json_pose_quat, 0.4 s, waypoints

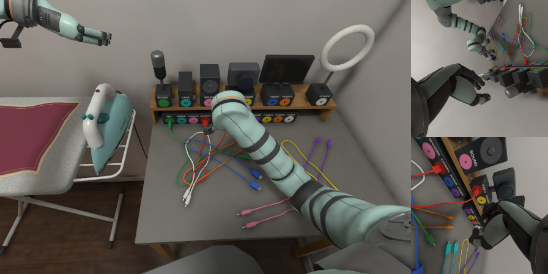R 459 -295 149, -14 -44 -89, 90 -43 7, 9, tips 15 24 91, 15 55 92, 5 37 62. L 637 46 380, 53 -66 -53, 78 63 0, 20, tips 13 -23 105, 18 -55 105, 4 -56 105. Base. Head -19 46. Camera 122 -27 606, 57 -22 -79, -32 -95 3
{"right": {"position": [0.459, -0.295, 0.149], "rotation": [0.155, 0.827, 0.510, -0.181], "gripper": 0.009, "thumb": [0.015, 0.024, 0.091], "index": [0.015, 0.055, 0.092], "middle": [0.005, 0.037, 0.062]}, "left": {"position": [0.637, 0.046, 0.380], "rotation": [0.436, 0.379, 0.790, -0.208], "gripper": 0.020, "thumb": [0.013, -0.023, 0.105], "index": [0.018, -0.055, 0.105], "middle": [0.004, -0.056, 0.105]}, "base": [0.000, 0.000, 0.000], "head": [-0.332, 0.811]}

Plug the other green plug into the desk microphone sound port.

{"right": {"position": [0.436, -0.290, 0.096], "rotation": [0.129, 0.897, 0.352, -0.234], "gripper": 0.011, "middle": [0.005, 0.037, 0.061]}, "left": {"position": [0.637, 0.048, 0.380], "rotation": [0.435, 0.374, 0.793, -0.206], "index": [0.018, -0.056, 0.106]}}
